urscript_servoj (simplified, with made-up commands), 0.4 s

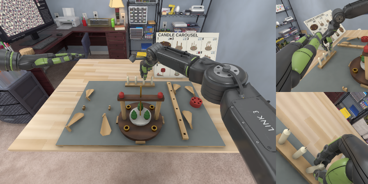R joints 95 4 -104 40 88 -51 25, 709 -35 85, -1 -1 -100, 97 25 -1, 6, tips 15 35 124, 24 55 125, 7 56 125, -10 42 56, -22 42 51. L joints 80 75 -64 95 135 -60 -23, 475 269 239, -2 -56 -83, -71 59 -38, 29, tips 56 -104 74, 27 -143 97, 4 -153 102, -18 -145 97, -40 -123 85. Torso joints 424. Base. Head 0 42. Camera 108 3 500, 74 0 -67, 0 -100 0
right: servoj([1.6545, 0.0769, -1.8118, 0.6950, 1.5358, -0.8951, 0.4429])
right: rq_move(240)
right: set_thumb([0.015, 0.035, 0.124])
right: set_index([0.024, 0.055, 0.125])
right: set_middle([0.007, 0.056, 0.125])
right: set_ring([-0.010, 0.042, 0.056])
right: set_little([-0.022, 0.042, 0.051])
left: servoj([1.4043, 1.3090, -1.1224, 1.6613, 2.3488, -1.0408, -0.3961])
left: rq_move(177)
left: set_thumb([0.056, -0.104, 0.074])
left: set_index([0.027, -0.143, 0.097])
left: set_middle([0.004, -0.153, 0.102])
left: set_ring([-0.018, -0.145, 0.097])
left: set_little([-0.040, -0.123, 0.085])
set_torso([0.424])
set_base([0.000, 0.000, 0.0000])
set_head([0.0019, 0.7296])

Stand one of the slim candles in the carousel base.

right: servoj([1.7282, 0.2551, -1.8110, 1.0090, 1.5836, -0.8690, 0.3600])
right: rq_move(255)
right: set_thumb([0.016, 0.045, 0.121])
right: set_index([0.023, 0.050, 0.123])
right: set_middle([0.006, 0.050, 0.123])
right: set_ring([-0.010, 0.043, 0.055])
right: set_little([-0.021, 0.042, 0.051])
left: servoj([1.4054, 1.3083, -1.1224, 1.6616, 2.3477, -1.0409, -0.3944])
left: rq_move(176)
left: set_index([0.026, -0.144, 0.097])
left: set_ring([-0.017, -0.145, 0.097])
set_base([0.000, 0.000, 0.0002])
